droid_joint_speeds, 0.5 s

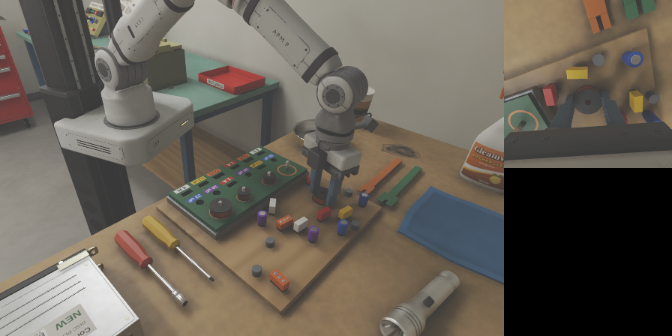R joints 14 46 77 0 57 -68, 686 -158 27, 0 0 -100, 81 -58 0, 40. Torso joints 500. Camera 743 -713 443, -30 77 -55, 92 38 2

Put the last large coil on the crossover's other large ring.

[0.00, -0.09, 0.02, 0.00, 0.06, 0.00, 0.73, 0.000]
